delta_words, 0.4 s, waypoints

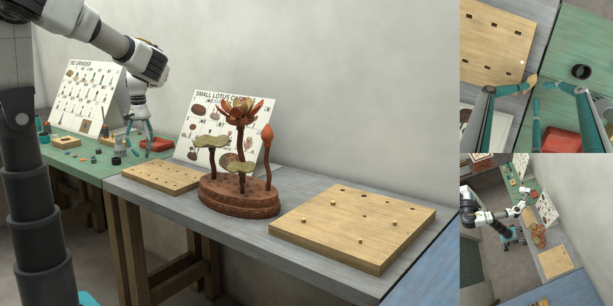R -360 498 1570, -1 100 2, -56 -2 83, 34, tips 0 -23 199, 21 12 199, -20 12 199. Base. Camera 543, -1 31 95, 100 4 0

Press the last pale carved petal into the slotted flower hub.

R left 3 down 5 away 3 tipaway 1 cw 2 close 1i499500500m500500500 B500500500
